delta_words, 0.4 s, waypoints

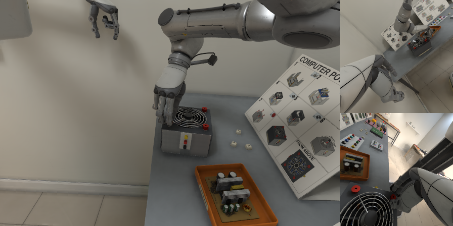R 22 323 528, -2 100 -4, -44 -5 -90, 24, tips 15 30 134, 25 71 136, 7 71 135, -11 43 71. L -225 166 831, 0 100 0, -100 0 9, 31, tips 13 -18 134, 16 -84 136, 7 -47 80, -11 -43 71. Base. Camera 438, 3 50 86, 100 -7 0

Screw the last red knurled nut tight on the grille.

R down 3 away 1 tipaway 0 close 2t500502500i500497499m500500500r500500500 L right 0 close 1t500500500i500500500m500500500r500500500
